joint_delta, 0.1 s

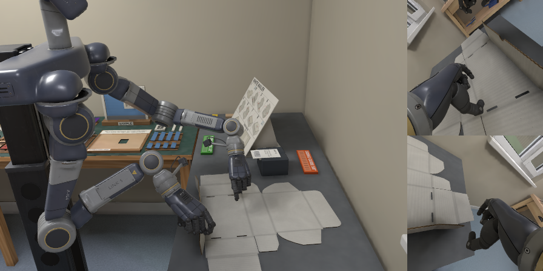R joints -27 -13 8 124 -33 -87 54, 370 -224 98, 6 -5 -100, 77 -63 8, 30, tips 16 16 107, 16 78 108, 6 44 74, -10 40 66, -21 39 60. L joints 23 52 -70 58 83 -68 -70, 523 38 45, 0 -2 -100, 2 100 -2, 41, tips 15 -9 117, 15 -86 118, 6 -43 74, -10 -40 66, -21 -39 60. Torso joints 599. Base. Camera 353 -1031 749, 6 91 -40, 100 -9 -5

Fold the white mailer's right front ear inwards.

R500496500497500505503501t500499500i500500500m500500499r500500499l501500500 L494491501486498509488501t500500500i500500500m500500500r500500500l500500500 B500500500
